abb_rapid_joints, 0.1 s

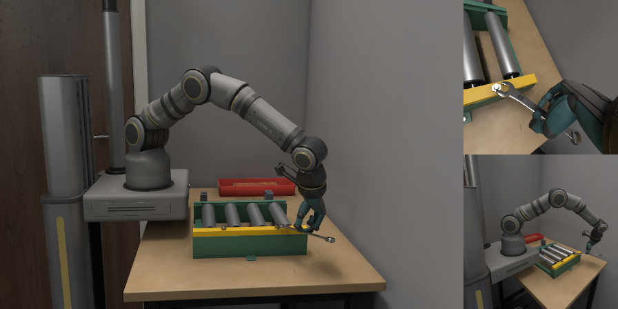R joints 45 50 12 74 9 55 -69, 464 -256 85, -38 -7 -92, 81 46 -36, 3, tips 15 26 91, 15 47 92, 6 38 54. Torso joints 579. Base. Camera 204 -1097 465, 9 97 -21, 100 -9 1
MoveAbsJ [45.2,50.5,11.8,74.5,9.4,55.2,-69.1], vmax, fine, tool0;
g_MoveTo 3.4;
Set_thumb [14.8,26.5,91.0];
Set_index [15.3,47.2,92.3];
Set_middle [5.8,37.8,54.3];
Set_torso [579.2];
Set_base [0.0,0.0,0.0];

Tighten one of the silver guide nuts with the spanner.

MoveAbsJ [46.2,50.1,12.4,75.5,10.1,54.7,-70.3], vmax, fine, tool0;
g_MoveTo 0.5;
Set_thumb [15.8,32.2,88.2];
Set_index [16.0,43.1,90.1];
Set_middle [5.8,37.9,54.3];
Set_base [-0.2,0.1,0.0];
